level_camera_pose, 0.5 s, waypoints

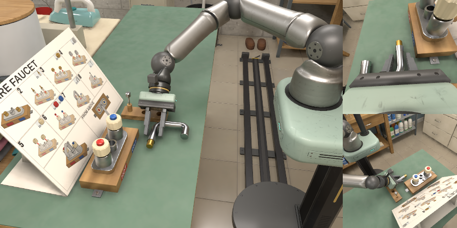R -61 626 697, -13 63 -76, -99 0 17, 34. Camera 644, -1 62 78, 100 1 0
R485656424487563424401500517034

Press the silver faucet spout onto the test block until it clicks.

R485653424487564424401500517000
